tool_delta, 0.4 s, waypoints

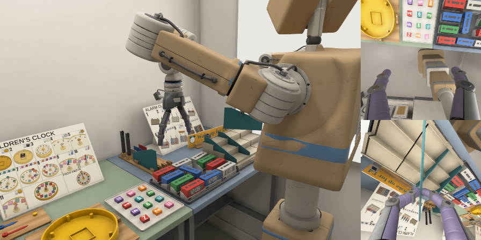R 325 384 1407, -39 92 5, -13 0 -99, 0, tips 0 -7 145, 0 7 146. L -26 297 829, 0 100 0, 62 0 78, 126, tips 0 75 146, 0 -74 147. Base. Camera 636, -1 29 96, 100 3 0

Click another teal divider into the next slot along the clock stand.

R520465499524497555500t500515493i500478488 L500500500500500500500 B500500500
